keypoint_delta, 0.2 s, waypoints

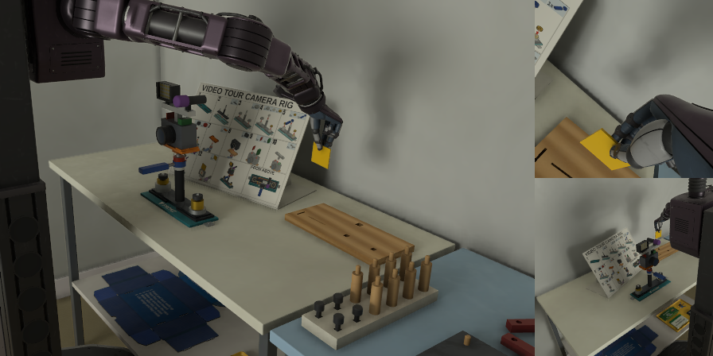R 148 418 1396, 0 100 -1, 79 0 61, 0, tips 13 34 105, 20 45 106, 6 45 105, -8 35 47, -18 35 43. Base. Camera 636, 1 34 94, 100 -3 0

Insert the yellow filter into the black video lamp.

R502398500493500497500500503t502518492i497491496m499493496r500500500l500500500 B500500500
